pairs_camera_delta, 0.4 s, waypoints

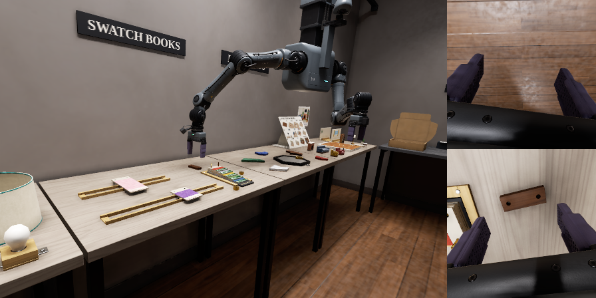R -151 26 1325, -6 98 20, -77 -17 61, 89. L 714 -57 1302, -6 98 20, 83 -6 55, 94. Base. Camera 382, 6 -98 -20

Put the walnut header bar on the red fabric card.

R: position x=-8 y=+66 z=+14 rotation rx=-0.6 ry=-3.5 rz=+0.4 | L: position x=+0 y=+0 z=+0
